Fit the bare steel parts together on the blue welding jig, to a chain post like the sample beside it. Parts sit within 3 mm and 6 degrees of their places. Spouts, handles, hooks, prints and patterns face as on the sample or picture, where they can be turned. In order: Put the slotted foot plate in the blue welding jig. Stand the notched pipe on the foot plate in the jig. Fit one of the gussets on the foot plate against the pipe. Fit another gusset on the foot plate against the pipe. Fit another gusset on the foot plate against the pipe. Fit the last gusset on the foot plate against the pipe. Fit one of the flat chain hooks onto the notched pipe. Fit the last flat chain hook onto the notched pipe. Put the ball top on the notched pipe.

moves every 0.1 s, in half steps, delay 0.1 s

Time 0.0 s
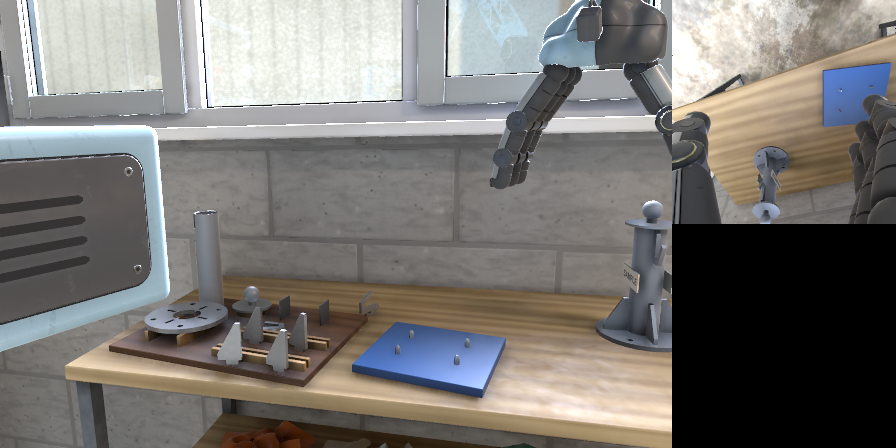C510 R568511391500600500419500558152t500408676i530590678m500590678r470590678e506367327

hold
R485504508t500503500i500497500m500497500r500497500
R464514519t500504502i500498501m500498501r500498501
R437522535t500514505i500493503m500493503r500493503
R415528548t500502500i500498500m500498500r500498500
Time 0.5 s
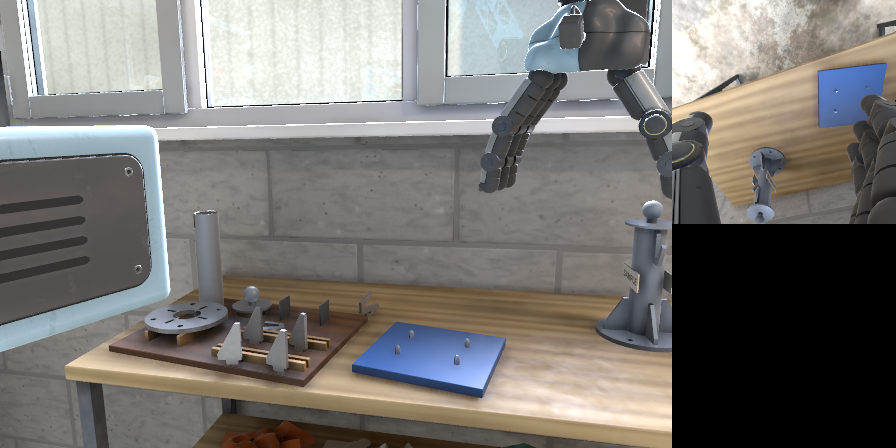C510 R564513394500600500419500558152t500410677i530588679m500588679r470588679e506367328

R400530556t500506502i500497501m500497501r500497501
R393532557t500513503i500493501m500493501r500493501
R392532559t500496497i500502498m500502498r500502498
R390532558500502500500t500498499i500501499m500501499r500501499
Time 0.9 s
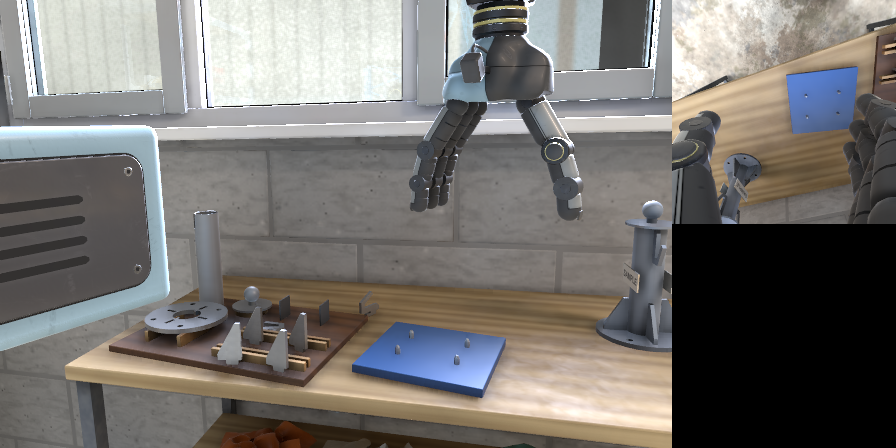C510 R543519405500600500419500559138t500420680i530582680m500582680r470582680e501366336

R390534558t500505500i500498500m500498500r500498500
R390534558501502501500t500494497i500503499m500503499r500503499
R390534558
R390534558501502501500t500491497
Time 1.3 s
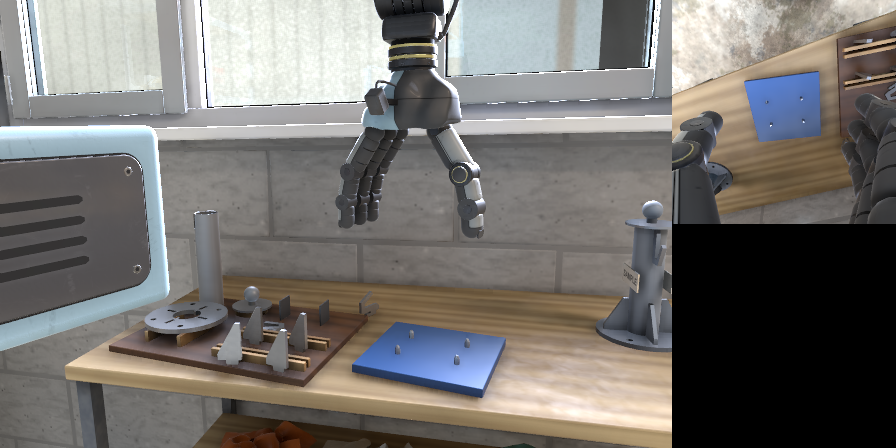C510 R520526418500600500420500560142t500418678i530584679m500584679r470584679e494367348

R389534556
R390534555499502501500
R390534555500502503500
R390536558501502501500
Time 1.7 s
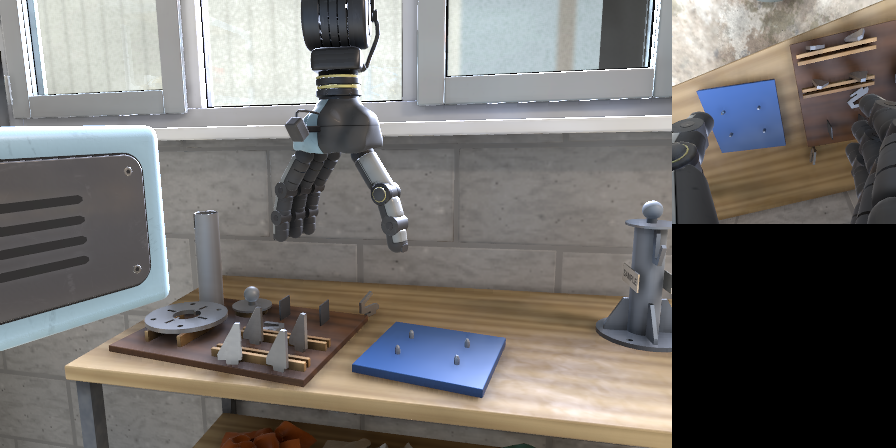C510 R498533429500600500421500561152t500411676i530586678m500586678r470586678e487370361

R390536558501502501500
R390536555500502500500
R391536556501502501500
R391538556501502501500
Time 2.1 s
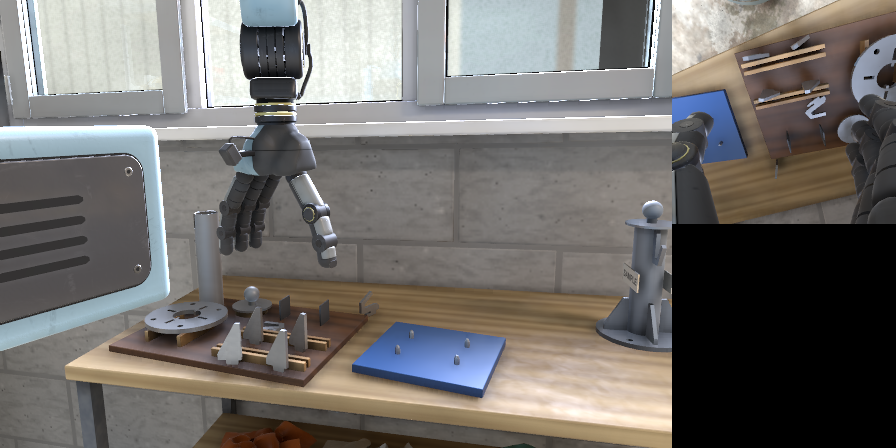C510 R475541441500600500422500562152t500411676i530586678m500586678r470586678e478375375

R391540556
R391540556
R394542553
R401542548501502501500
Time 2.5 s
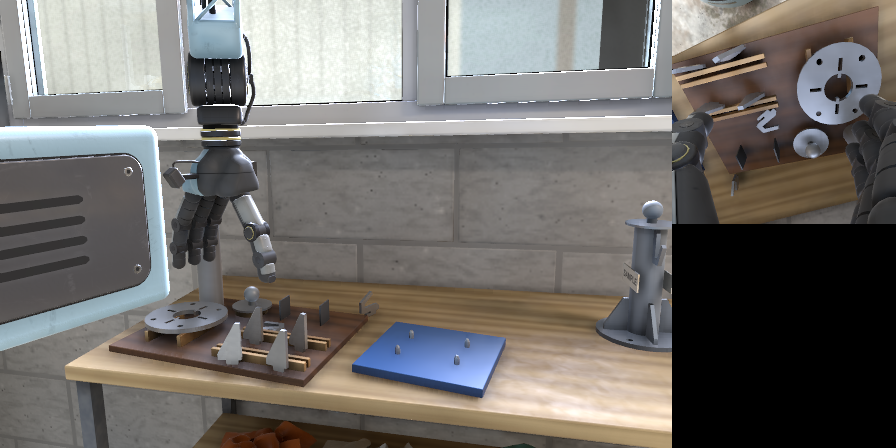C510 R452549453499600500422499563152t500411676i530586678m500586678r470586678e466383388

R418542542
R438538531
R466526518
R486510506
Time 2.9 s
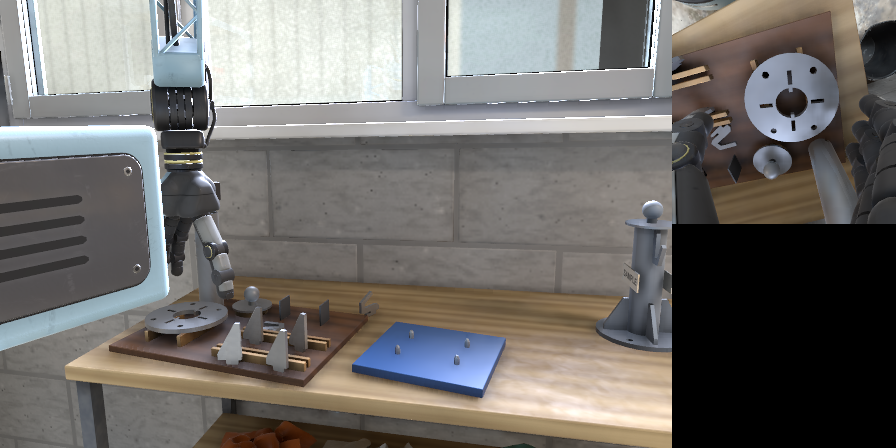C510 R437558461499600500423499564152t500411676i530587678m500586678r470586678e455391399

R499500501
hold
hold
hold
R497520497501510499500t500503500i500498500m500498500r500498500
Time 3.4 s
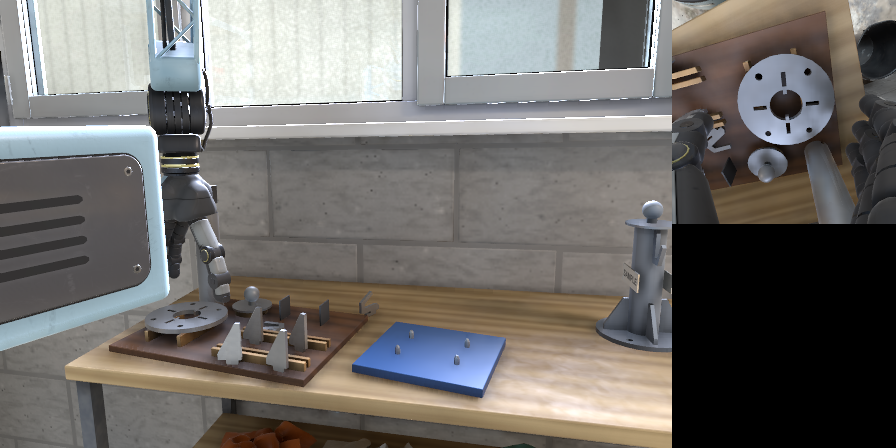C510 R436558461499600500423499564152t500411676i530586678m500586678r470586678e454393400

R493542496500520497500t500506500i500495500m500495500r500495500
R491552498500520497500
R497546500t500504500i500496500m500496500r500496500
R501538499t500503500i500496500m500496500r500496500
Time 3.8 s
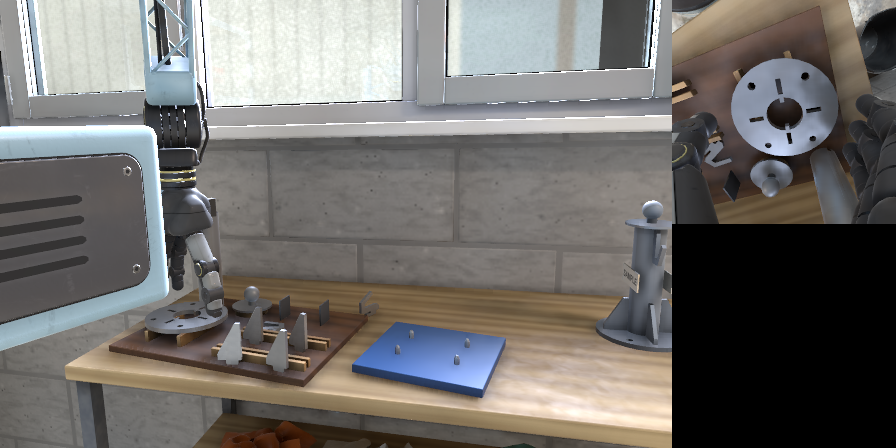C510 R435565461500600500430500571143t500416676i530582678m500582678r470582678e450396403

R500534497i500496500m500496500r500496500
R500520500t500503500i500496500m500496500r500496500
R500508500500502500500t500503500i500496500m500496500r500496500
Rt500503500i500496500m500501500r500496500
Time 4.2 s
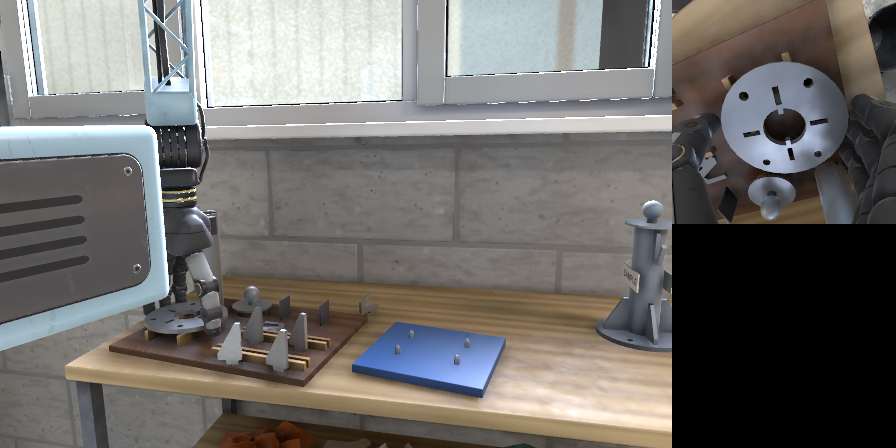C510 R435572461500600500431500572135t500419676i530577679m500578678r470577679e449401407

Rt500503500i500496500r500496500
Rt500498500i500496500r500496500
Ri500496500r500496500
Ri500496500r500496500
Ri500496500r500496500
Rt500502500i500501500r500501500
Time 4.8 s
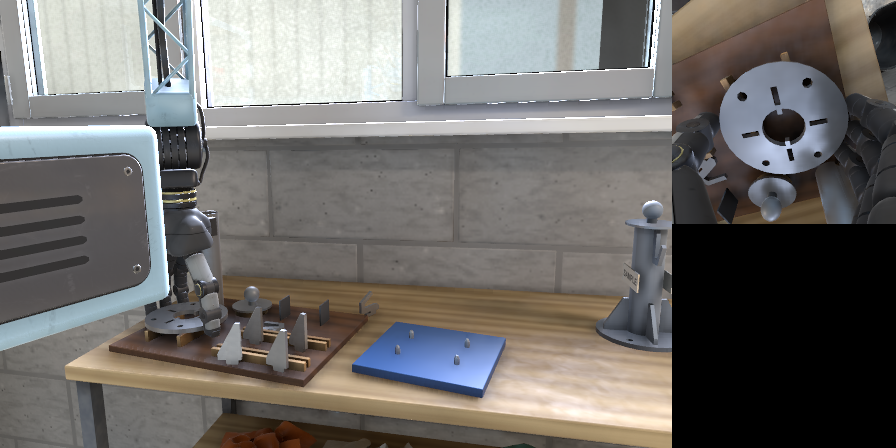C510 R435572461500600500431500573137t500419676i530570678m500579678r470570678e449401407

Rt500514502i500495501m500494501r500495501
Rt500527502i500489501m500488502r500489501
R500488500t500535502i500483501m500483503r500483501
R500472500i500483501r500483501
R501450496t500533501i500481501m500483502r500481501
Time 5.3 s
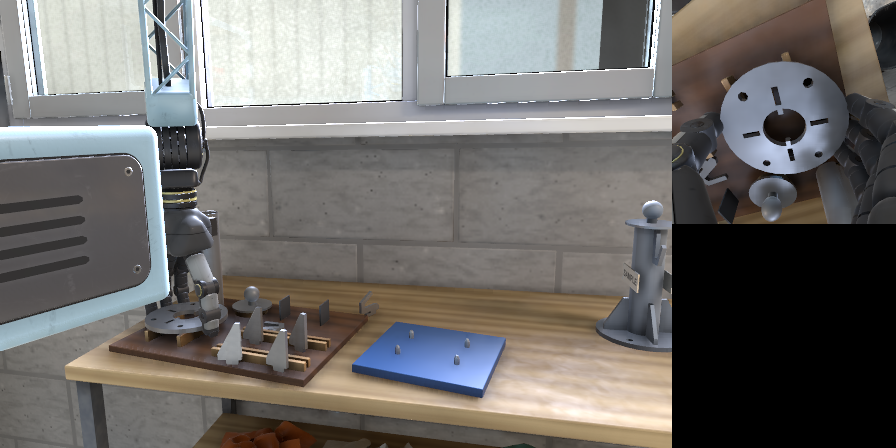C510 R435572461500600500431500573129t500424677i530570678m500576679r470570678e449401407

R502432489
R504416477501502501500
R510412461500506500500
R524418446500512500500
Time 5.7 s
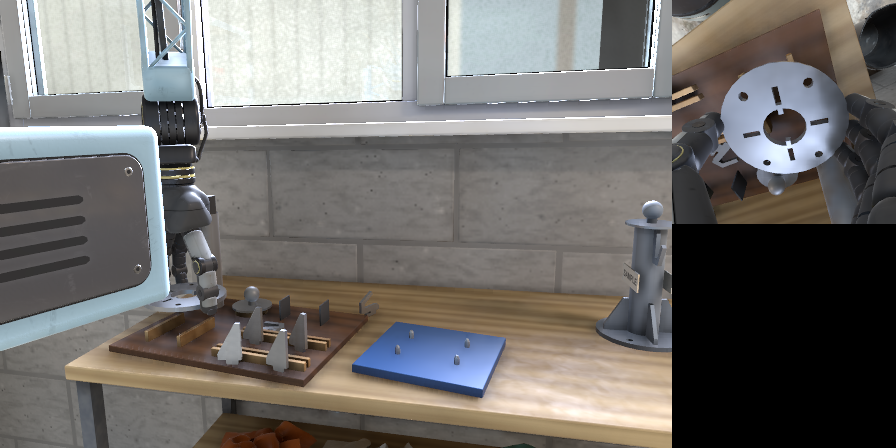C510 R435560459500600501432499573128t500424677i530570678m500576679r470570678e450392400

R539432438500520500500
R553446437500526500500
R565460442497530500500
R575474449497532500500
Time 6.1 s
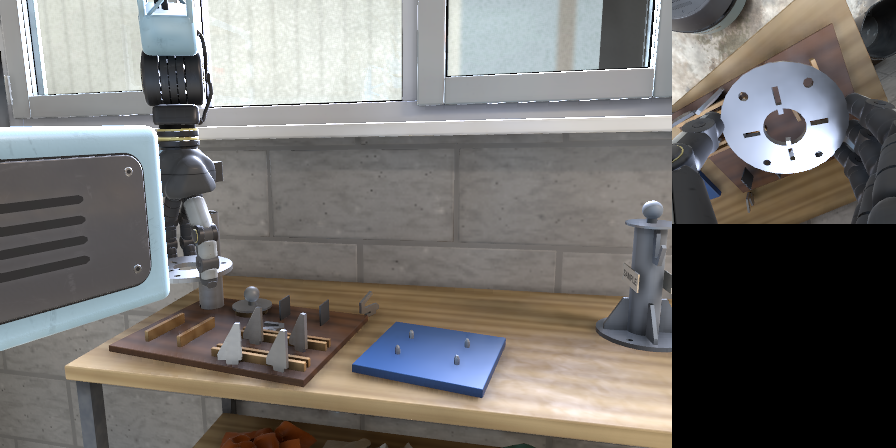C510 R442547447500600502442498581128t500424677i530570678m500576679r470570678e452378387

R584486454499534501500
R588492461500538500500
R587500468499538499500
R585506476499538499500
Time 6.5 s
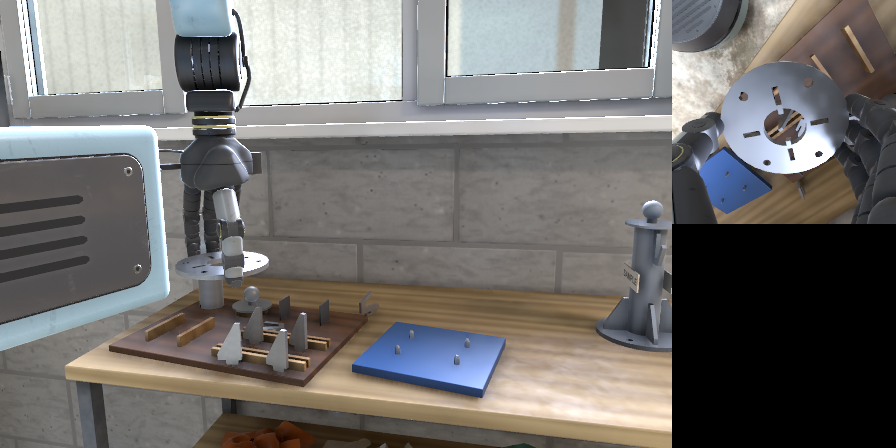C510 R459544437500600501463499593128t500424677i530570678m500576679r470570678e459373380

R585510479499538499500
R584510484500538500500
R583514488500538500500
R582518492500538500500
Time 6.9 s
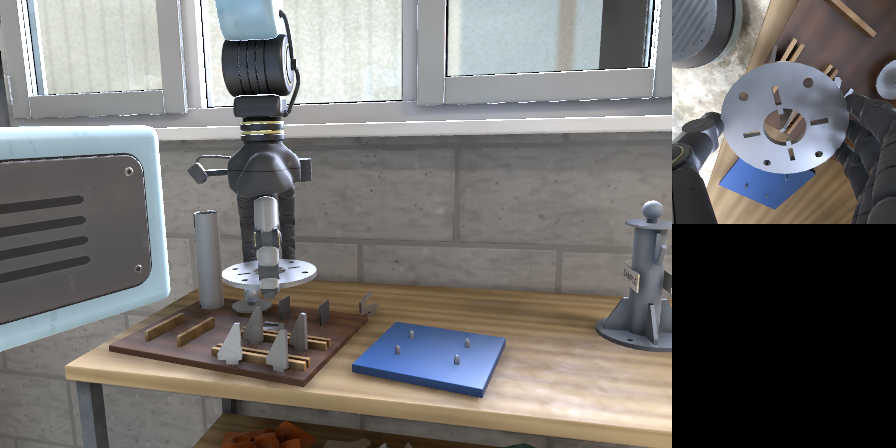C510 R476547433500600501491499600128t500424677i530570678m500576679r470570678e466375379

R583518494501538499500
R583520494501538499500
R585524495499538499500
R588526500499538499500
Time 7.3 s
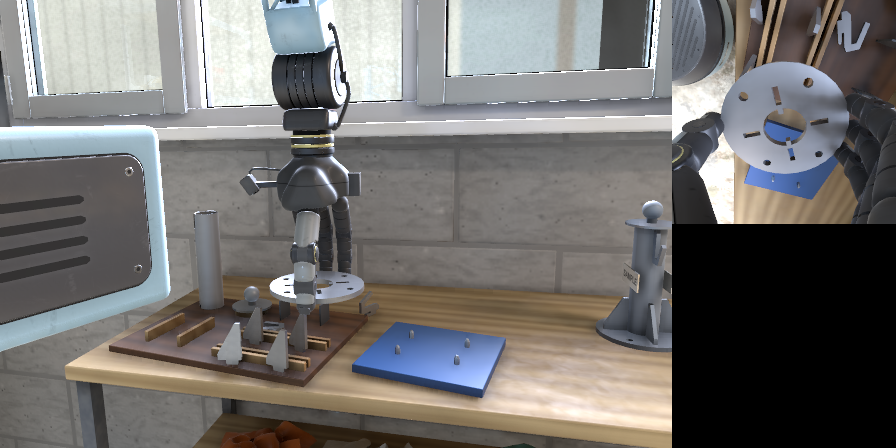C510 R493552431500600501518499598128t500424677i530570678m500576679r470570678e475379381

R588528500500536500500
R587528502501536499500
R588532503501534499500
R587534508501530499500
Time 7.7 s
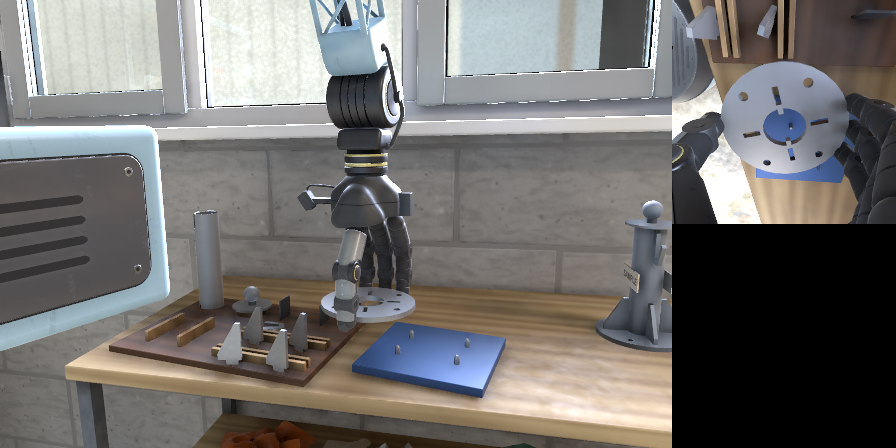C510 R512559431500600500544500590128t500424677i530570678m500576679r470570678e484387385

R584536508501526499500
R574534507501520499500
R556532507501514499500
R534522506501508499500
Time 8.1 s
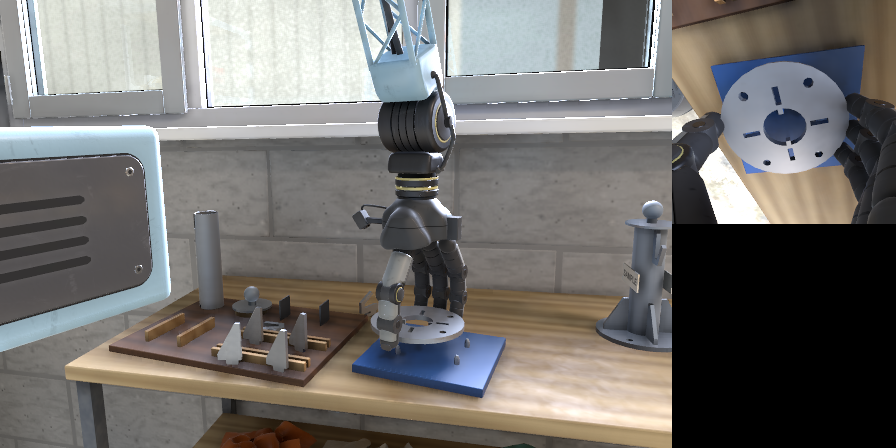C510 R529567432501600500561500580128t500424677i530570678m500576679r470570678e494397388

R514508502501504499500
hold
hold
hold
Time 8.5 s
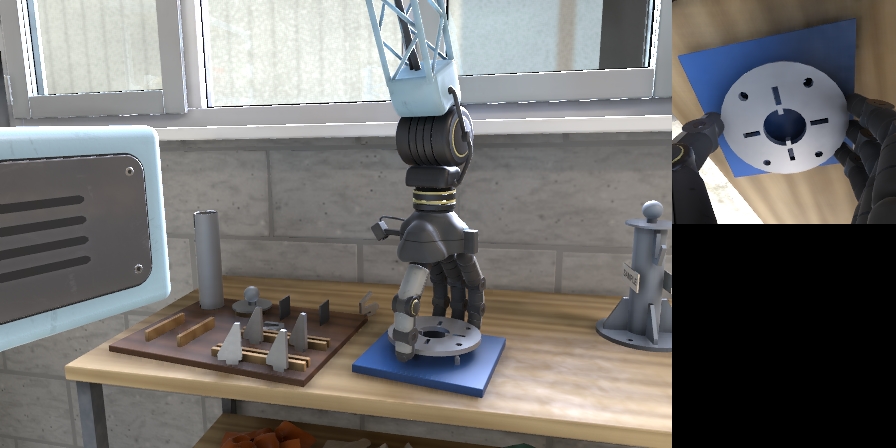C510 R534571433501600500564499577128t500424677i530570678m500576679r470570678e497400390

hold
hold
R499492499
hold
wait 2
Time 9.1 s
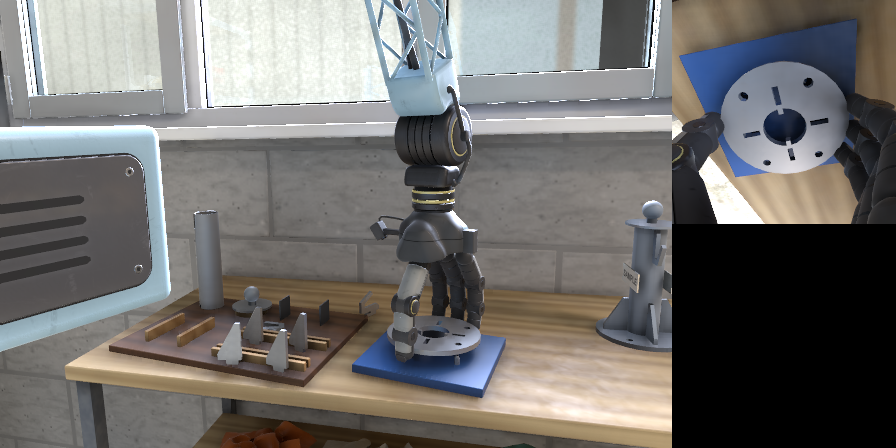C510 R533571433501600500564499577128t500424677i530570678m500576679r470570678e496400390

R498500496499504501500
R498506493499506501500
R498510493
R500506497
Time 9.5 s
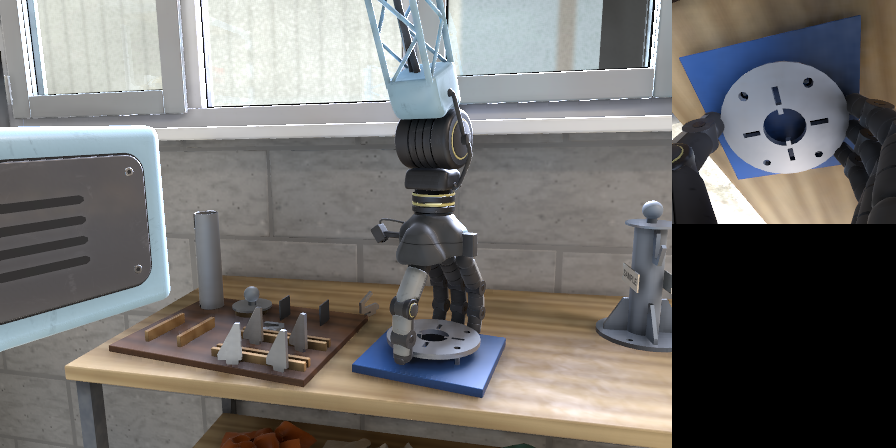C510 R533572432501600500566500575128t500424677i530570678m500576679r470570678e497401390

R499502499
R500500500
hold
R500498500499500501500
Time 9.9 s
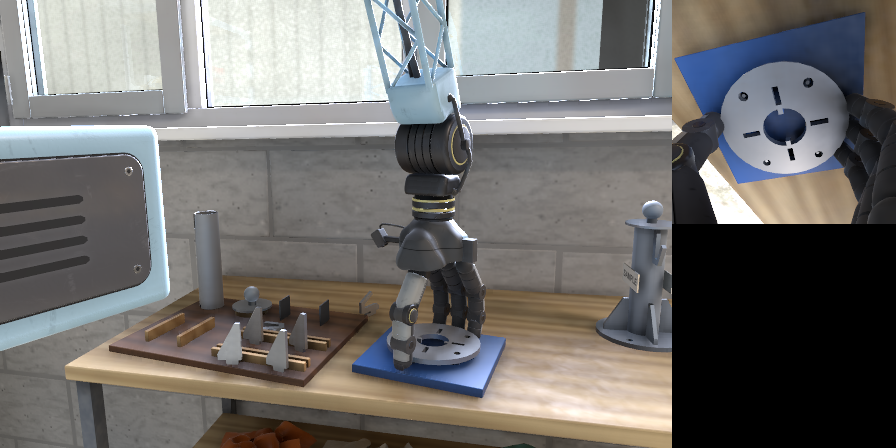C510 R533574432501600500566499575128t500424677i530570678m500576679r470570678e497402390

hold
hold
R500502500t500526502i500489501r500489501
Rt500521503i500496501m500488503r500496501
Rt500507504i500518499m500498503r500518499
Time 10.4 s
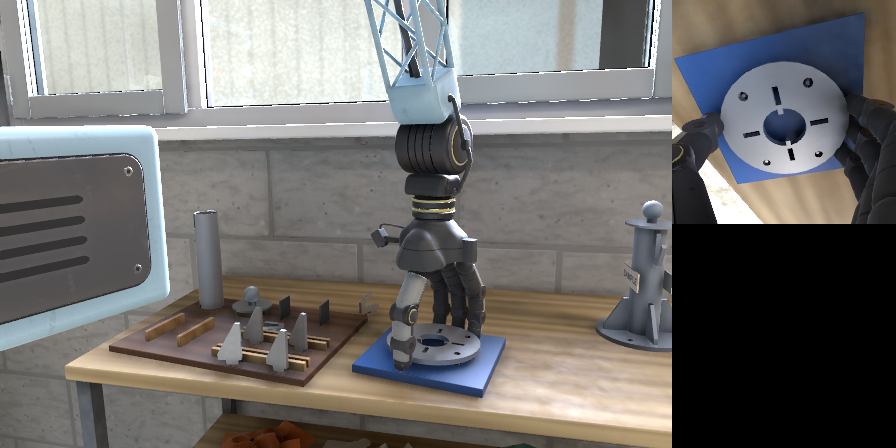C510 R533574432501600500566499575128t500424677i530569678m500576679r470569678e498402390

Rt500490501i500538490m500508501r500538490
Rt500486500i500543486r500543486
R500504500i500534483m500508499r500534483
Ri500518488m500509498r500518488
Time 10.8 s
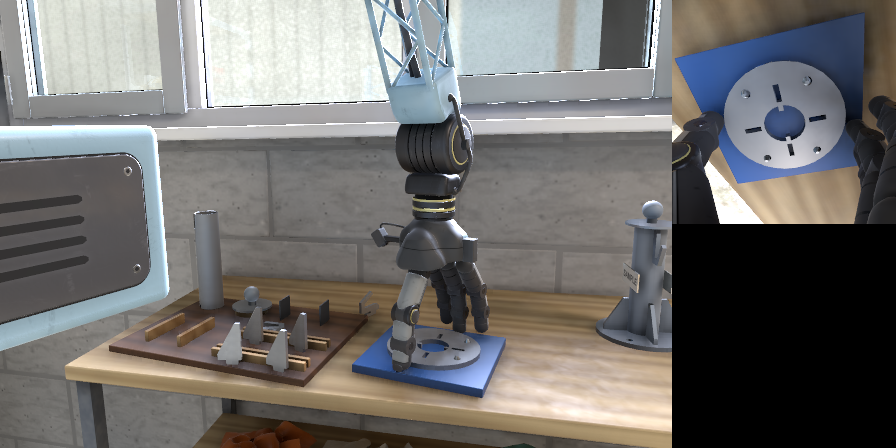C510 R533574432500600500566500575141t500418678i530603672m500582680r470603672e498402390

Rt500496499i500508493m500508498r500508493
Rt500495498i500510491m500507498r500510491
R500492500t500497498i500509492m500500499r500509492
R500472500t500503499i500507494m500494500r500507494
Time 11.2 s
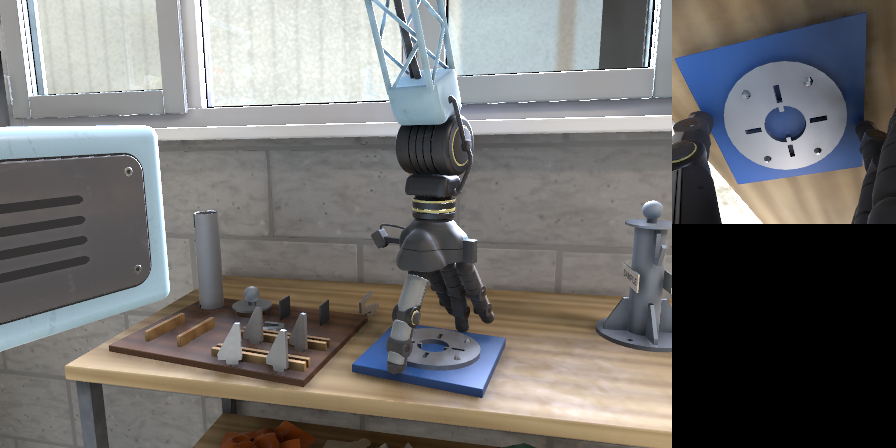C510 R533574432500600500566500575152t500410677i530618663m500591678r470618663e498403391

R500458500t500508499m500490500
R500448500t500511500m500489500
R496440502t500511500m500489500
R484422509t500509500m500489500
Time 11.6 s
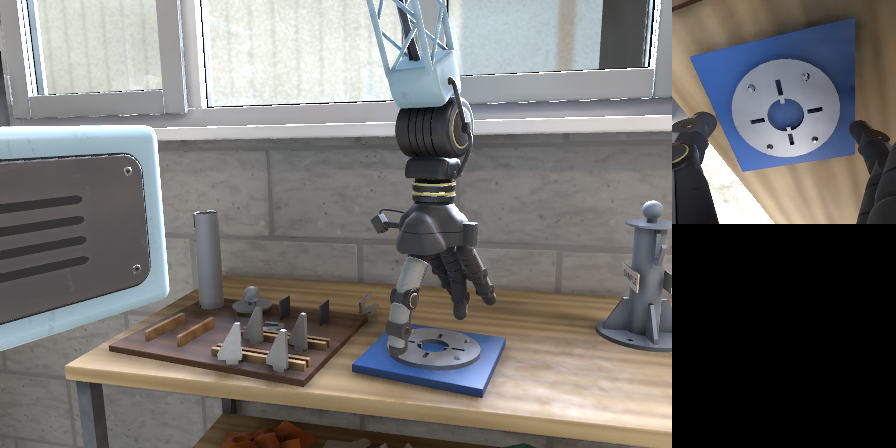C510 R533567432500600500566500575142t500416676i530623658m500581678r470623658e495397388

R467410519t500507500m500489500
R443408535t500506500m500489500
R425414546t500506500m500489500
R410426554t500507499m500489500
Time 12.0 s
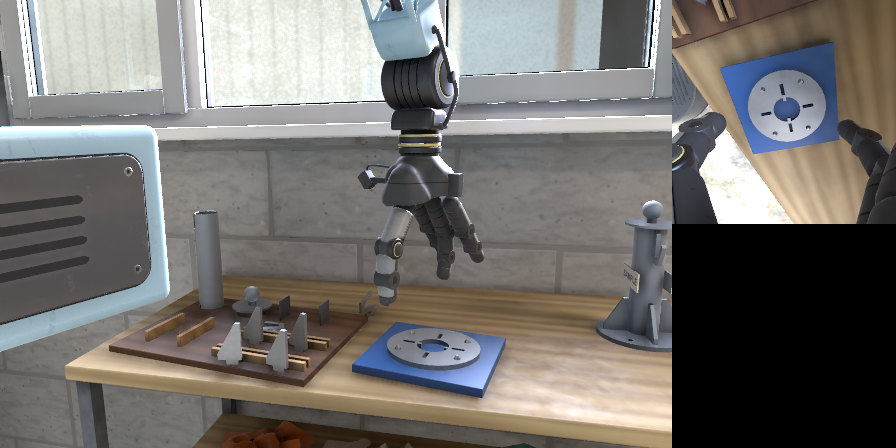C510 R527549436500600500566500575119t500426676i530624658m500568678r470624658e486386383

R403436558499498501500t500507499m500488500
R399446560500494500500t500508499m500488500
R396454563500492500500t500508500m500488500e427482507
R392460562500492500500t500509500m500495500
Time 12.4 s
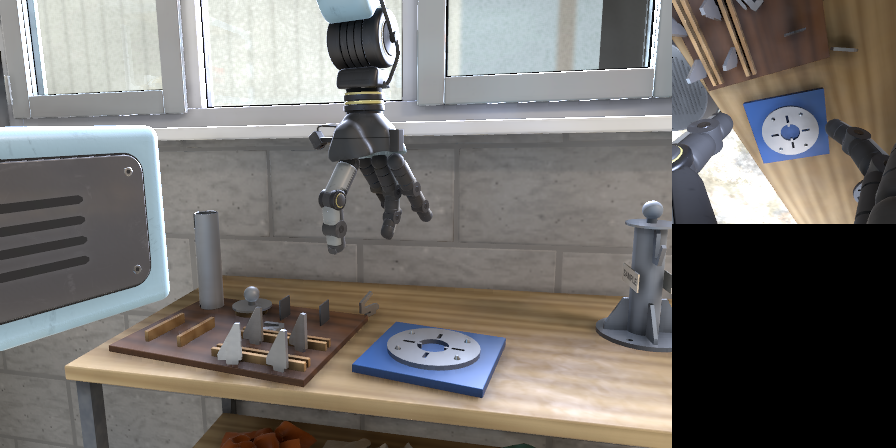C510 R507535448500600500565500576098t500433676i530624658m500554678r470624658e471378382

R392464565499492501500t500509500m500495500
R393470563499492501500t500510500
R392474565500492500500t500510500
R389478565500490500500t500503500m500499500
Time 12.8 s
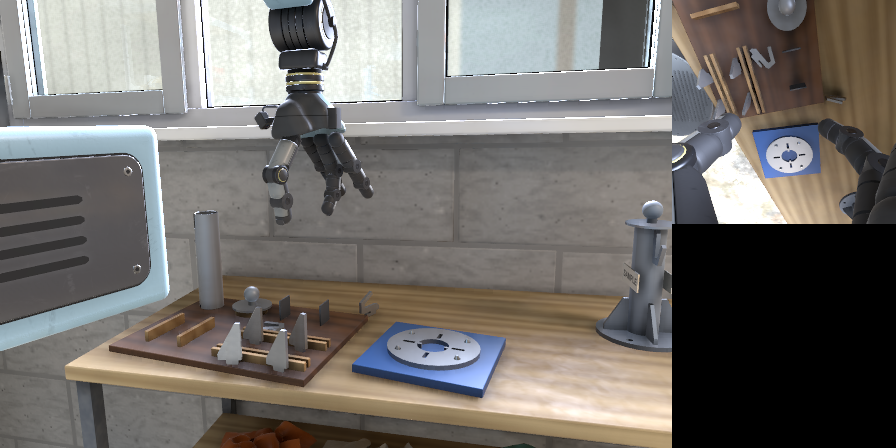C510 R485528461500600499560500580081t500443676i530624658m500547678r470624658e457377384

R388480563500490500500t500509499i500499501m500482497r500499501
R390486563500492500500t500501500i500501499m500499500r500501499
R389488565501492501500t500504500
R393494563501492501500t500502500
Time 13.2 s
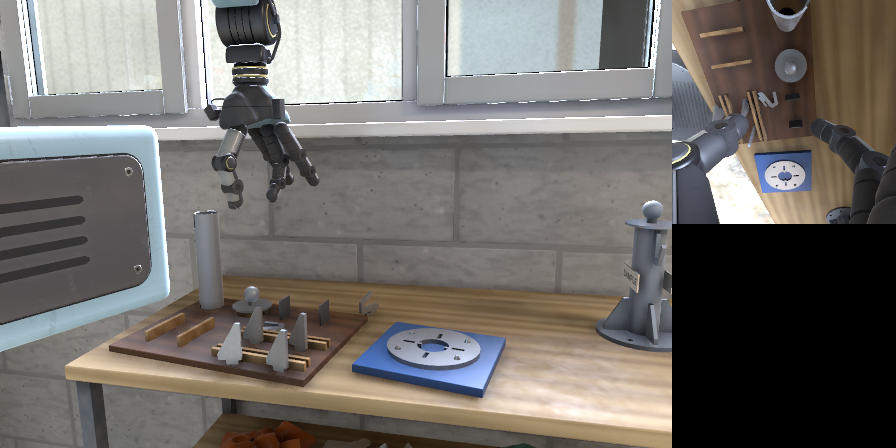C510 R462524475501600499555500583064t500450676i530624658m500537677r470623658e446379389

R402500560
R421508547500496500500m500502500r500502498
R442514532
R473510516
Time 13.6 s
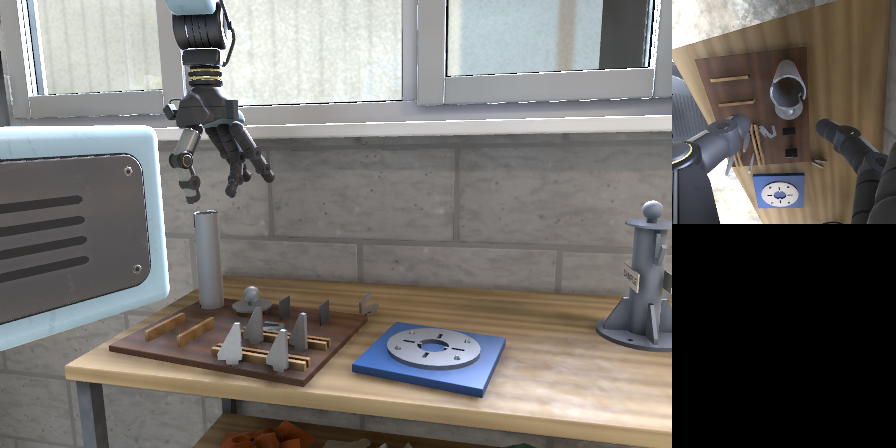C510 R442524487501600499552500586070t500452676i530623658m500545678r470623658e437385395

R490504505
hold
hold
hold
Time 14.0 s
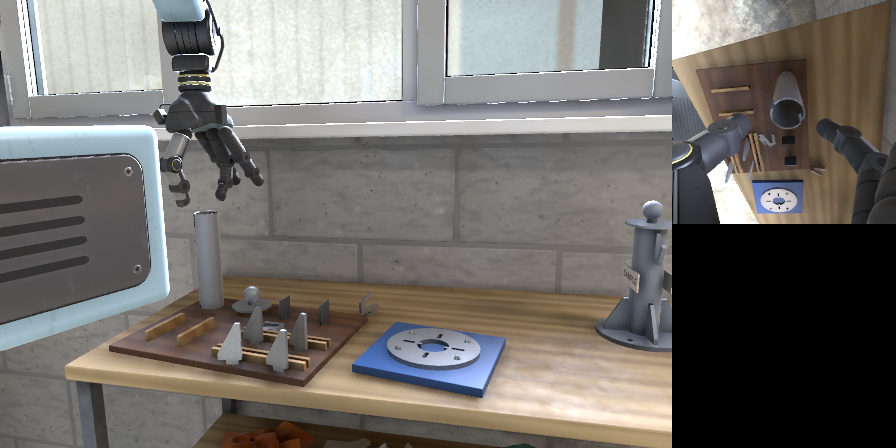C510 R438525489501600499551500586071t500452676i530623658m500546678r470623659e435387396

hold
R503498500
R503500500
R503500500
hold
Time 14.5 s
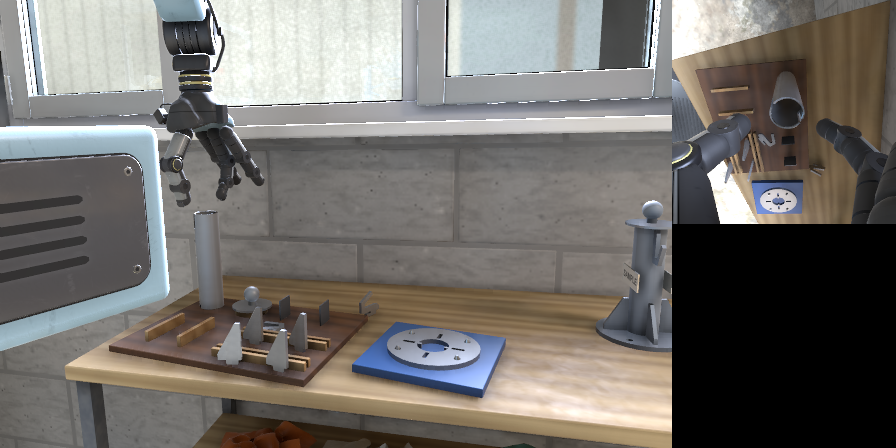C510 R438525489500600499551500586071t500452676i530623658m500546678r470623659e435387396

hold
R500500500501486501500
R501500501501472501500
R501498501500460500500
R500498503500450500500
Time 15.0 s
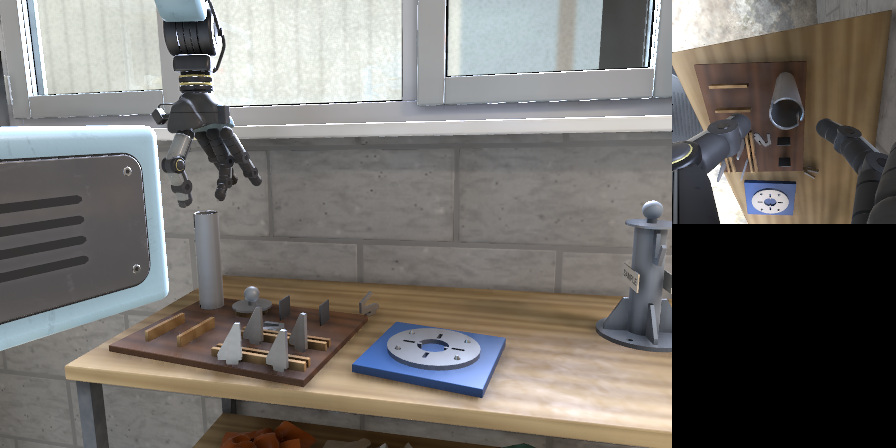C510 R439525489500600500543500590071t500452676i530623658m500546678r470623659e437387396

R499500501500442500500
R501500501500438500500
R501500501501438501500
R500498503501438501500
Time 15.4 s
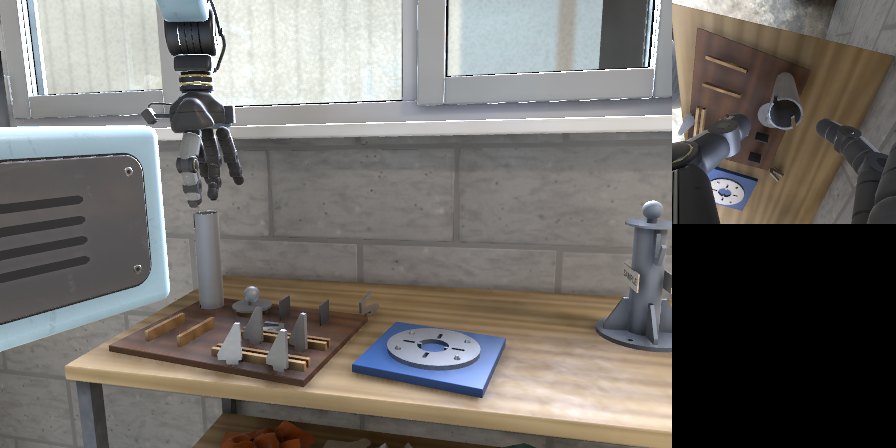C510 R439525490500600500504500600071t500452676i530623658m500546678r470623659e442387397

R501500501500440500500
R500500503500446500500
R499500501499456501500
R500500500499468501500
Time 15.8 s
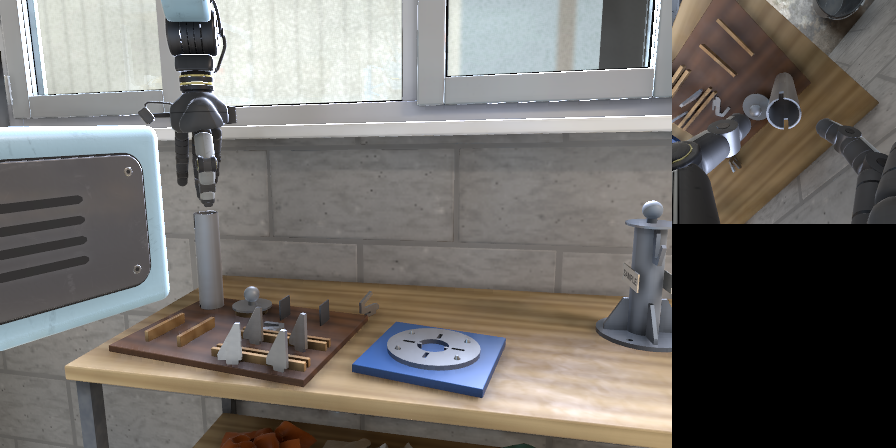C510 R438525490500600500462500592071t500452676i530623658m500546678r470623659e447388397

R503500500500482500500
R500500500
hold
hold
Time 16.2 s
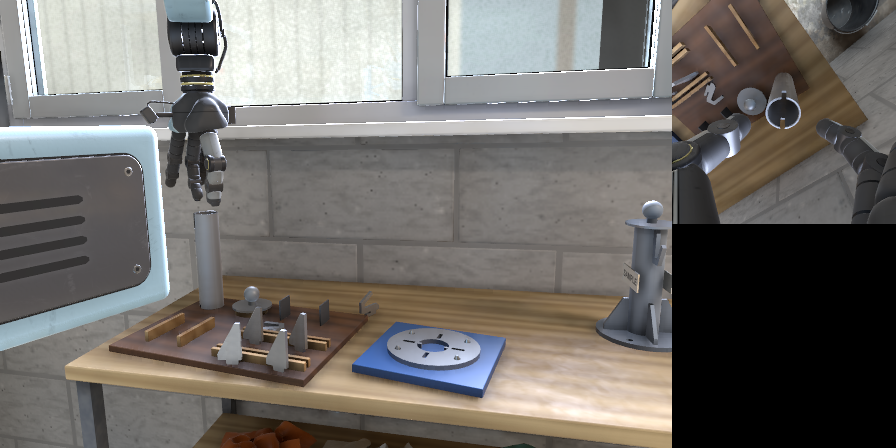C510 R438525490500600500448500585071t500452676i530623658m500546678r470623659e450388397

R500520500t500502500m500498500r500502498
R499540499t500505500m500495500
R499548499
R499540499t500505500m500495500
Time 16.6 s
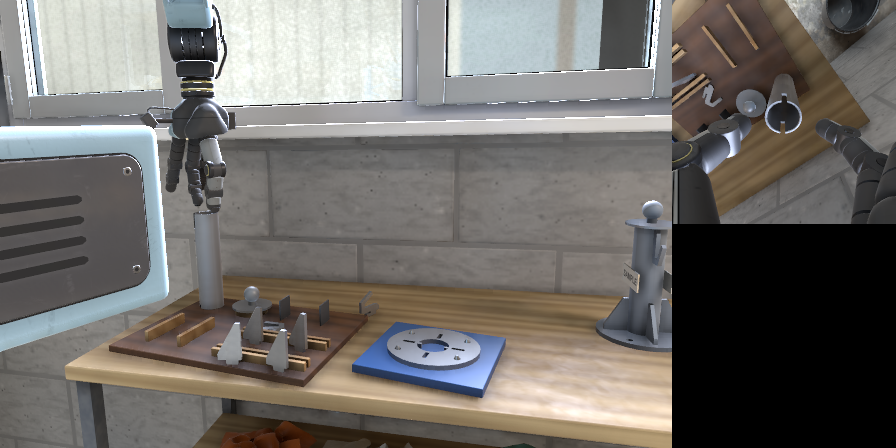C510 R438529490500600500448500585068t500453676i530623658m500544678r470622659e449390399

R500536497t500505500m500495500
R500536500t500505500m500495500
R500534500t500505500m500495500
R499530499t500505500m500495500
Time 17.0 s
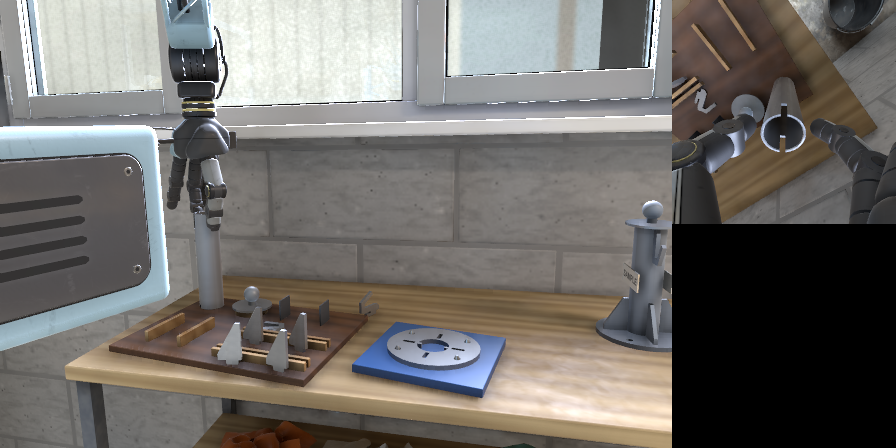C510 R438537490500600500448500585057t500458676i530623658m500538678r470622659e449394402

R500518500t500505500m500495500
R500506500t500505500m500495500
Rt500505500m500495500
Rt500505500m500495500
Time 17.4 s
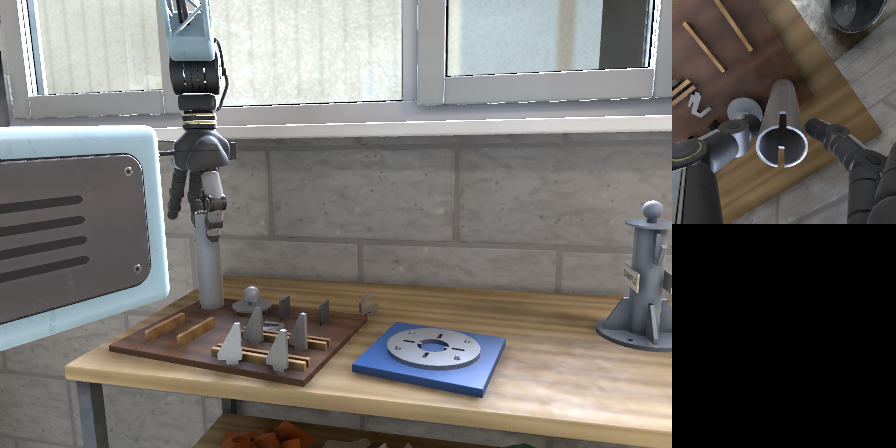C510 R438542490500600500448500585046t500464676i530623658m500533678r470622659e449396404

Rt500499500m500495500
Rt500505499i500501499m500492498r500502498
Rt500516496i500498502m500477492r500499501
Rt500527491i500494505m500463484r500496504
Rt500529489i500491507m500459481r500492506
Rt500530489i500491507m500458480r500491507
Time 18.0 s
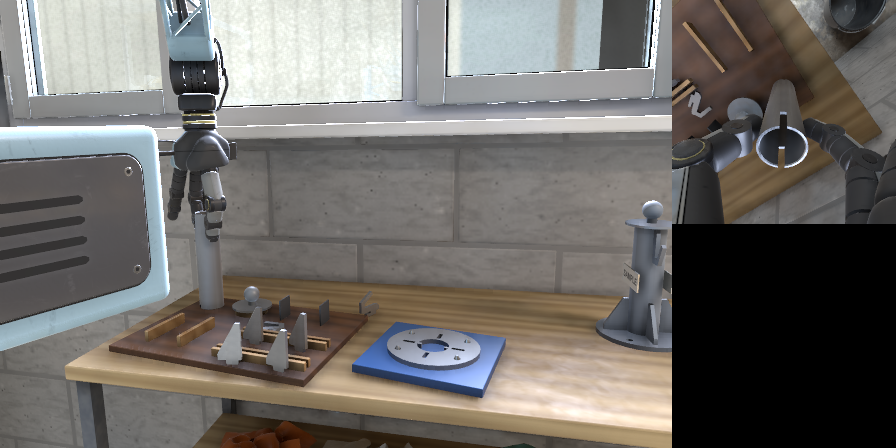C510 R438542490500600500448500585038t500467676i530621661m500528678r470620661e449396404

R500496500t500529489i500493505r500492506
R500480500r500492505
R501462499i500499501
R507442495r500495503
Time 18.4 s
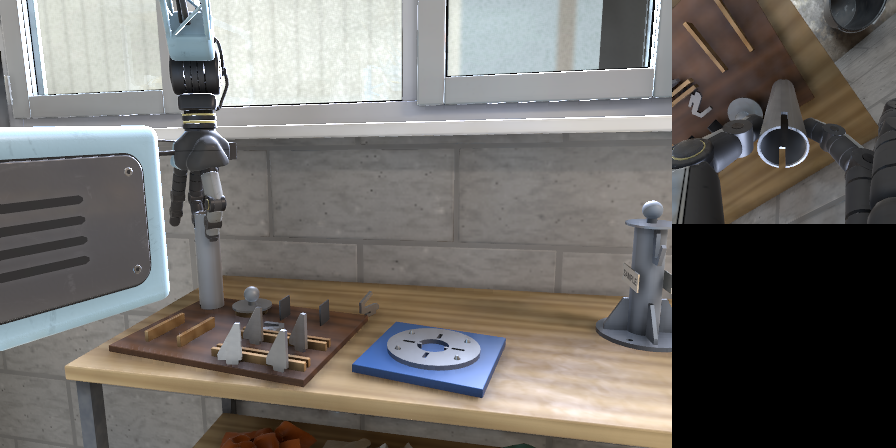C510 R438541490500600500448500585037t500468675i530607671m500528678r470610669e449396403

R514432491500502500500r500493504
R533428478500508500500
R555428466499514499500
R574434456499520499500r500497502
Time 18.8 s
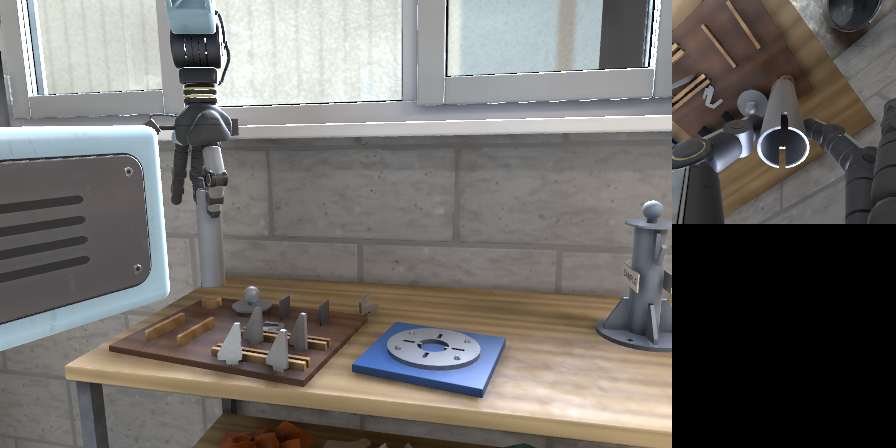C510 R441529488500600500450500587037t500468675i530608670m500528678r470602673e451388397

R583444451500522500500
R589458448500524500500
R592468445497528500500r500500499
R594478445497530500500
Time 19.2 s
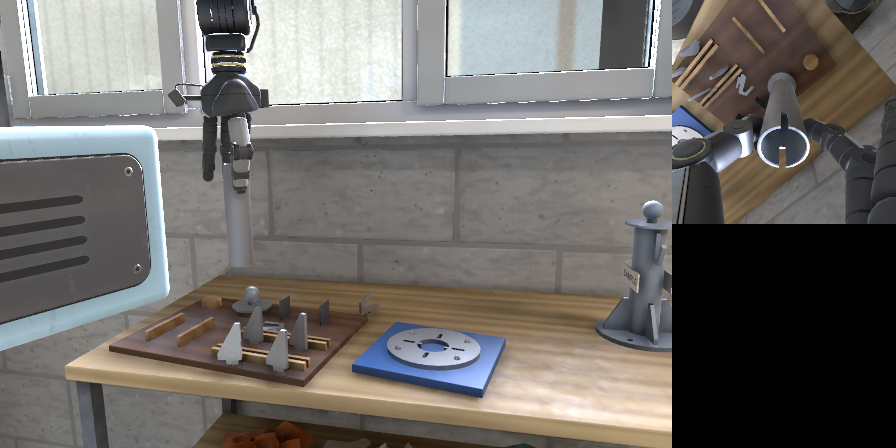C510 R457518478500600501464499593037t500468675i530608670m500528678r470600675e456378386

R594488445499530499500
R596494443500532500500r500496501
R596500443499534499500
R597504445499534499500
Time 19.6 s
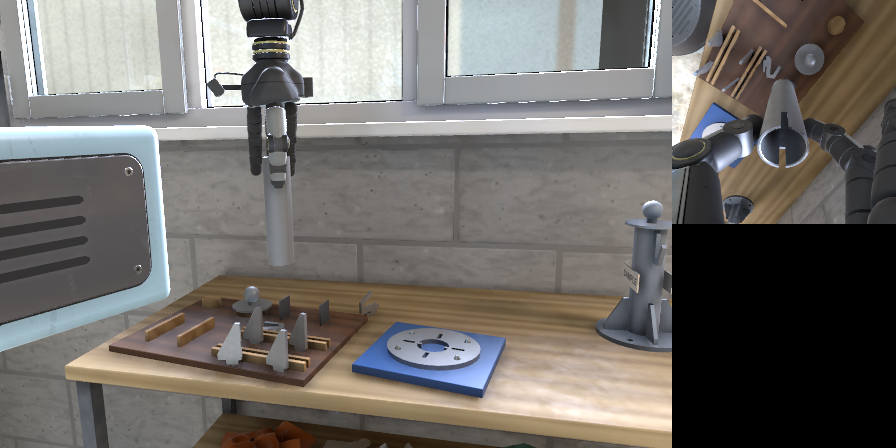C510 R477516467500600500485500599037t500468675i530608670m500528678r470599674e462373378

R594510445497532500500
R594516445499532501500
R595520448500532500500
R595524448499532499500
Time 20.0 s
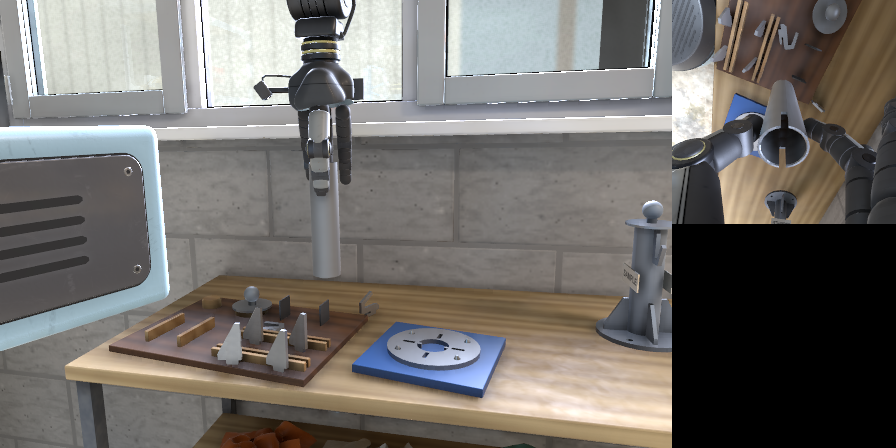C510 R496518455499600499509501600037t500468675i530608670m500528678r470595675e469372374

R590528446499530499500
R589534448499528499500
R590536449500526500500
R585538452500522500500e540522506
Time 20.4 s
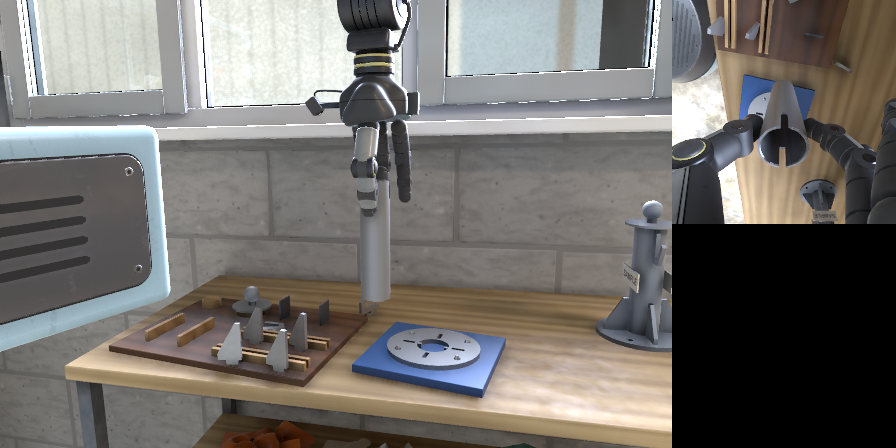C510 R516525444500600499531501595037t500468675i530608670m500528678r470595675e477374373

R578542457500518500500
R559540467500512500500
R541534475500508497500
R521518489500504497500
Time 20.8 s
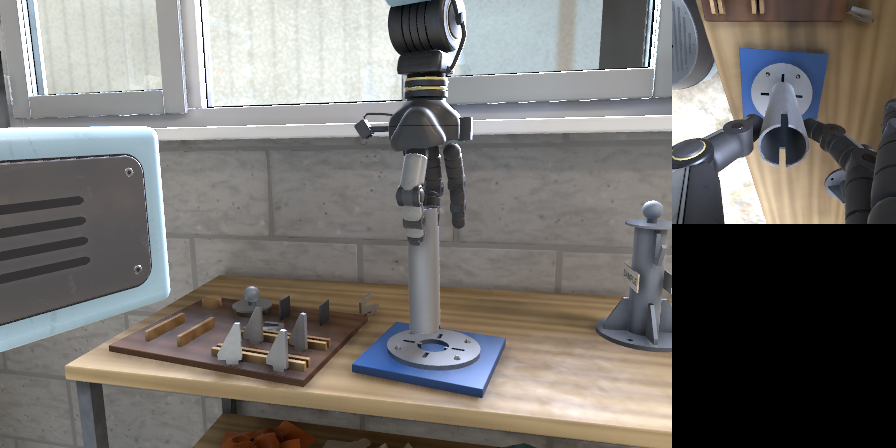C510 R531534435499600499543502590037t500468675i530608670m500528678r470595675e486379374

hold
R500494500
hold
hold
